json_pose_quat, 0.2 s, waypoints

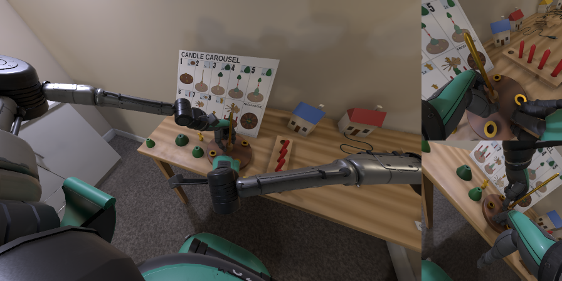R 331 106 30, 3 0 -100, 96 29 3, 96, tips 15 -12 123, 21 106 124, 4 107 126, -13 107 122, -28 104 102. L 462 118 50, -15 -38 -91, -93 37 0, 19, tips 15 -23 124, 15 -71 126, 7 -44 74, -10 -40 66, -21 -39 60. Base. Head 23 42. Camera 137 32 474, 58 29 -76, 38 -92 -6
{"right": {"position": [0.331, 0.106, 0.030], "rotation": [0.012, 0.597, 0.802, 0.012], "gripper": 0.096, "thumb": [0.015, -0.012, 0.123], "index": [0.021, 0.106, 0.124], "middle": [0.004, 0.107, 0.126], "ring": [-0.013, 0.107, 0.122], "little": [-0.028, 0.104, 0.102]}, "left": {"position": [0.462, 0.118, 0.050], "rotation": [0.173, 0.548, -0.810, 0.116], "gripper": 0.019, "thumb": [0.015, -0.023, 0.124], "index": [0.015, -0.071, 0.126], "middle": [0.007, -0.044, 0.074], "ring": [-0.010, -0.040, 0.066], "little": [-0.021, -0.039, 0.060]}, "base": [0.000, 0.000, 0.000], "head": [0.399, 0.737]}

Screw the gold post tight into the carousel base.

{"right": {"position": [0.329, 0.105, 0.023], "rotation": [0.001, 0.598, 0.802, -0.003], "gripper": 0.088, "middle": [0.004, 0.098, 0.128]}, "left": {"position": [0.464, 0.120, 0.049], "rotation": [0.163, 0.609, -0.765, 0.129], "middle": [0.006, -0.044, 0.074]}}
